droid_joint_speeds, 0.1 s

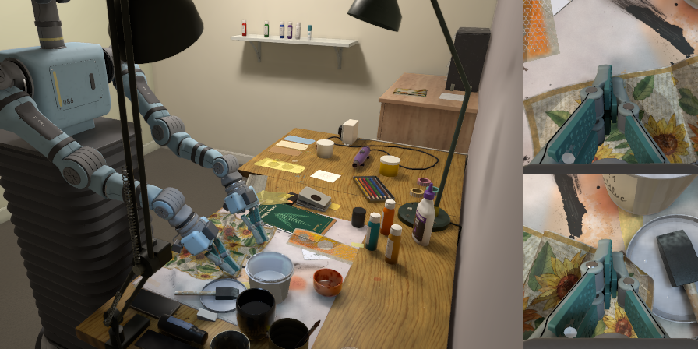R joints 44 -10 37 3 -44 -12, 620 -74 26, 58 21 -78, 28 -96 -6, 0. L joints 44 -9 37 3 -44 -12, 625 87 27, 59 -19 -79, -27 -96 3, 0. Torso joints 352. Camera 1060 -776 670, -41 81 -42, 89 45 1

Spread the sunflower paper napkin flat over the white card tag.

[-0.01, 0.00, 0.02, 0.00, -0.01, 0.00, 1.00, -0.04, 0.07, 0.14, 0.09, -0.10, -0.08, 1.00, 0.000]
